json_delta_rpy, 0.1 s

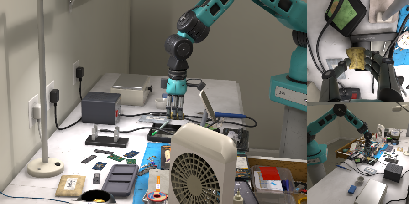R 543 -137 829, -4 -3 -100, 75 66 -5, 31, tips 0 -24 122, 19 22 123, 0 22 124, -19 22 123. Camera 1600 1058 1369, -60 -74 -30, -79 62 3

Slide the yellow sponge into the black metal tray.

{"arm": {"position": {"x": 0.9, "y": 2.2, "z": -5.7}, "grip": 0.28}}
